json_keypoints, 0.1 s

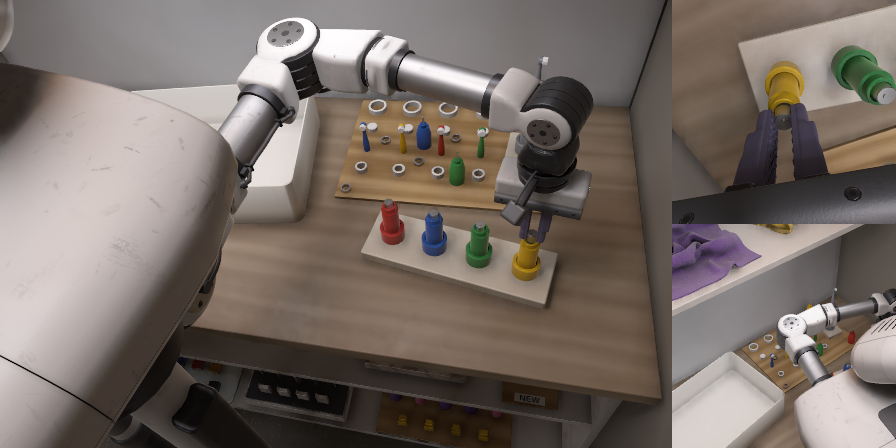R 565 -364 126, 0 -1 -100, 0 100 -1, 13. Base. Camera 52 -391 800, 51 36 -78, 40 -90 -16
{"arm": {"points": [565.2, -362.4, 246.2, 564.9, -380.1, 126.4, 564.9, -347.6, 126.1]}, "base": [0.0, 0.0, 0.000]}

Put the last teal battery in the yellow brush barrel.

{"arm": {"points": [565.0, -362.3, 240.2, 564.9, -373.8, 120.4, 564.9, -353.8, 120.1]}, "base": [-0.3, 0.1, 0.000]}
